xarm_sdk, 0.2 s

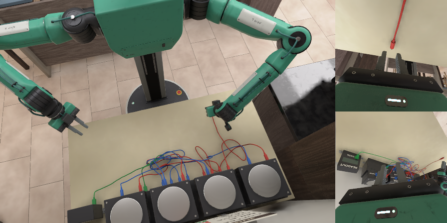R 424 -351 257, 34 36 -87, -72 70 1, 26. L 383 264 55, -50 -1 -86, 3 -100 0, 26. Base. Camera 801 -32 1098, -40 5 -91, 23 97 -4
right.set_servo_cartesian([423.8, -351.0, 256.6, 179.5, 30.0, -134.4])
right.set_gripper_position(199)
left.set_servo_cartesian([382.8, 263.6, 54.9, 180.0, 30.1, 1.5])
left.set_gripper_position(199)
base.move(0.0, 0.0, 0.0)

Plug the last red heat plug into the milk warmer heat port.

right.set_servo_cartesian([424.3, -350.9, 256.5, 179.5, 30.0, -134.4])
left.set_servo_cartesian([382.8, 263.2, 23.2, 179.9, 30.0, 1.6])
base.move(0.1, 0.0, 0.0)
